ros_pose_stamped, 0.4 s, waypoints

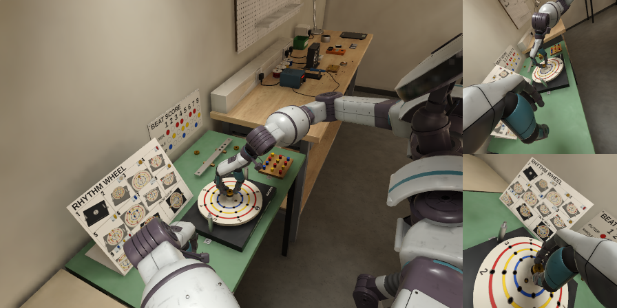R 677 -7 105, -1 0 -100, 94 34 -1, 17, tips 21 39 153, 34 78 155, 8 75 154. L 597 388 215, 1 0 -100, -42 91 0, 42, tips 22 -27 153, 34 -89 154, 9 -89 154. Base. Camera 246 748 923, 39 -70 -60, -89 -46 -4
right_pose: {position: {x: 0.6770, y: -0.0075, z: 0.1046}, orientation: {x: -0.576, y: -0.817, z: 0.002, w: 0.006}}
right_gripper: {position: 0.0168}
right_thumb: {thumb_x: 0.0215, thumb_y: 0.0392, thumb_z: 0.1528}
right_index: {index_x: 0.0341, index_y: 0.0781, index_z: 0.1545}
right_middle: {middle_x: 0.0080, middle_y: 0.0747, middle_z: 0.1537}
left_pose: {position: {x: 0.5972, y: 0.3876, z: 0.2150}, orientation: {x: -0.212, y: 0.977, z: 0.000, w: 0.006}}
left_gripper: {position: 0.0423}
left_thumb: {thumb_x: 0.0216, thumb_y: -0.0266, thumb_z: 0.1528}
left_index: {index_x: 0.0336, index_y: -0.0891, index_z: 0.1542}
left_middle: {middle_x: 0.0085, middle_y: -0.0894, middle_z: 0.1542}
base: {forward: 0.0000, left: 0.0000, turn_left: 0.000}

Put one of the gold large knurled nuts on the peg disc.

right_pose: {position: {x: 0.6776, y: -0.0069, z: 0.1055}, orientation: {x: -0.837, y: -0.547, z: 0.001, w: -0.003}}
right_gripper: {position: 0.0021}
right_thumb: {thumb_x: 0.0233, thumb_y: 0.0531, thumb_z: 0.1489}
right_index: {index_x: 0.0320, index_y: 0.0691, index_z: 0.1515}
right_middle: {middle_x: 0.0080, middle_y: 0.0707, middle_z: 0.1517}
left_pose: {position: {x: 0.5975, y: 0.3876, z: 0.2148}, orientation: {x: -0.212, y: 0.977, z: 0.000, w: 0.006}}
left_thumb: {thumb_x: 0.0217, thumb_y: -0.0265, thumb_z: 0.1528}
left_index: {index_x: 0.0335, index_y: -0.0891, index_z: 0.1543}
left_middle: {middle_x: 0.0085, middle_y: -0.0900, middle_z: 0.1543}
base: {forward: 0.0002, left: 0.0002, turn_left: 0.000}
